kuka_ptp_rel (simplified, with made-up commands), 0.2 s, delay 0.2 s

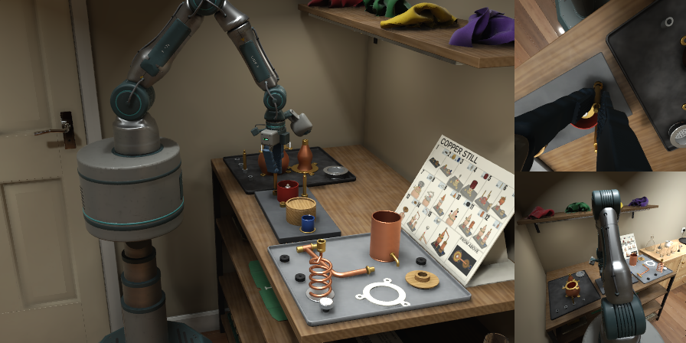R joints 18 33 119 0 27 30, 475 -143 110, 1 0 -100, 74 67 0, 10. Torso joints 272. Base. Camera -51 -1941 825, 23 90 -36, 97 -25 -2

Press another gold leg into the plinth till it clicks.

PTP_REL {A1 0.27, A2 0.54, A3 0.07, A4 1.13, A5 -0.69, A6 -1.30}
GRIP(0.0)
